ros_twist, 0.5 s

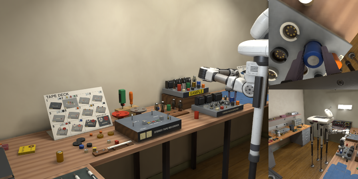R 601 -337 87, 1 0 -100, -75 -66 0, 34. Base. Camera -560 1444 610, 81 -55 -21, -57 -82 -3

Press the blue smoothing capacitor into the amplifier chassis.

twist: {linear: {x: -0.001, y: -0.001, z: 0.023}, angular: {x: 0.01, y: 0.01, z: 0.00}}
gripper: {position: 0.044}
cmd_vel: {linear: {x: 0.000, y: 0.000}, angular: {z: 0.000}}
